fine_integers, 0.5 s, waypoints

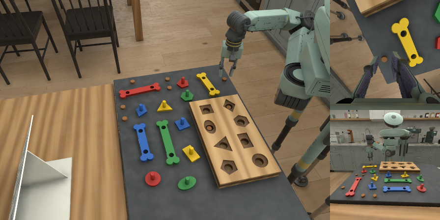R 483 -141 69, 2 2 -100, 100 6 2, 32. Base. Camera 555 789 822, 15 -64 -75, -98 -22 -1
48343,-14096,6877,21535,22854,433,3242,0,0,0

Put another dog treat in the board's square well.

48396,-16668,6871,22136,22264,1,3244,-9,-11,0
